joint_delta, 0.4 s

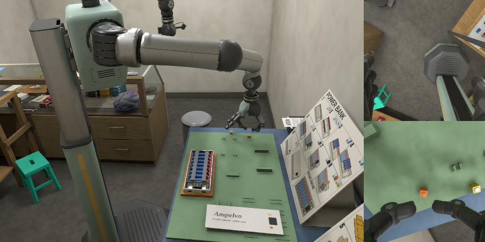R joints 83 27 -107 72 -68 0 4, 597 -197 47, 0 0 -100, -67 74 0, 19, tips 0 -19 129, 23 95 135, 0 17 131, -23 103 129. L joints -28 133 30 130 -61 24 -112, 415 299 302, 0 0 -100, 0 -100 0, 126, tips 0 76 145, 23 -74 147, 0 -74 147, -23 -74 147. Torso joints 797. Base. Camera 0 -1123 735, 26 83 -50, 94 -34 -7

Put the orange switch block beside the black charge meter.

R469493524471498481613499t500501500i500504496m500500500r500500500 B500500500
